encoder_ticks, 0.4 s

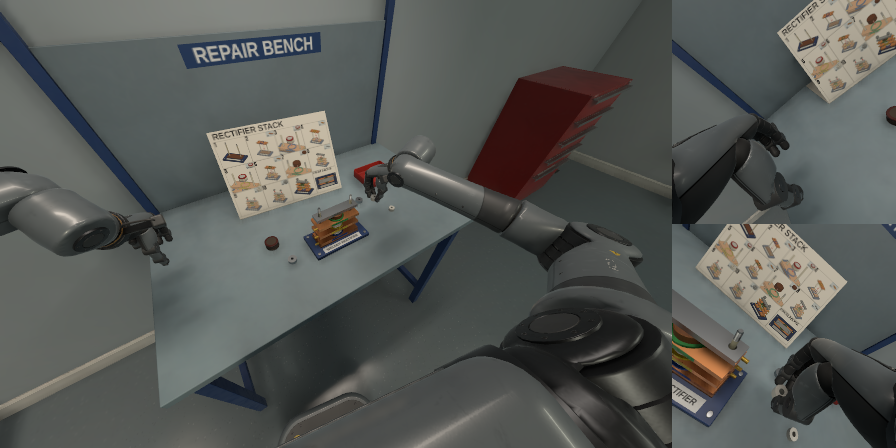R joints 26 68 -28 104 59 -57 22, 623 -340 117, 1 0 -100, 98 21 1, 13, tips 16 29 123, 25 60 125, 6 58 124, -14 42 57. L joints 77 88 -79 112 -113 56 -120, 558 246 172, 1 -1 -100, -99 -13 -1, 53, tips 17 -11 123, 27 -81 125, 6 -81 124, -13 -40 66. Torso joints 689. Base. Head -20 47. Camera 125 -27 594, 64 -23 -73, -34 -94 0
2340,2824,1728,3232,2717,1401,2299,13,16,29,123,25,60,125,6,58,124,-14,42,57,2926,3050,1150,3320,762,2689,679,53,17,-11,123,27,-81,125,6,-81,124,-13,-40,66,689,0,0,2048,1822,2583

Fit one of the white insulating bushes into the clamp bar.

2414,2819,1724,3347,2695,1277,2423,0,18,43,120,24,50,122,6,54,122,-13,42,57,2926,3050,1150,3320,762,2689,679,53,17,-11,124,27,-82,125,6,-82,124,-13,-40,66,689,0,0,2048,1824,2583
